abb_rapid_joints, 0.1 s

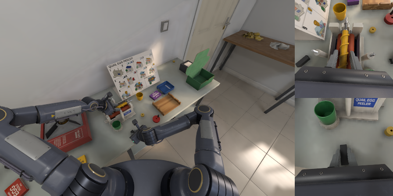R joints 21 96 56 126 36 -70 70, 358 91 821, 41 46 -79, 75 -67 0, 19. L joints 54 47 50 111 117 -19 -26, 514 212 894, 45 -43 -78, -80 -59 -14, 32. Torso joints 542. Base. Camera 50 1 1552, 64 0 -77, 0 -100 0
T_ROB_R: MoveAbsJ [21.1,95.9,56.2,126.2,35.8,-70.2,69.9], vmax, fine, tool0;
T_ROB_R: g_MoveTo 18.5;
T_ROB_L: MoveAbsJ [54.5,47.5,50.0,111.3,117.2,-18.8,-26.3], vmax, fine, tool0;
T_ROB_L: g_MoveTo 32.0;
Set_torso [542.4];
Set_base [0.0,0.0,0.0];

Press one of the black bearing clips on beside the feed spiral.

T_ROB_R: MoveAbsJ [20.0,93.7,58.8,127.2,39.2,-71.2,69.8], vmax, fine, tool0;
T_ROB_R: g_MoveTo 0.2;
T_ROB_L: MoveAbsJ [56.6,45.9,53.9,111.7,119.9,-21.6,-27.9], vmax, fine, tool0;
Set_base [0.0,0.3,0.0];
